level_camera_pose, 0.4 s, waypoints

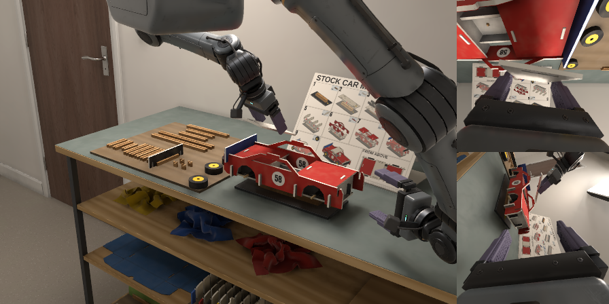R 339 480 965, -40 0 91, 0 -100 0, 94. L 122 423 1301, 40 83 39, -62 -6 78, 79. Base. Camera 610, 0 37 93, 100 0 0
R585620491460500591500400500094 L530606575540583539438494578079 B500500500

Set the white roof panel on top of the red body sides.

L539606559537580547422499563070
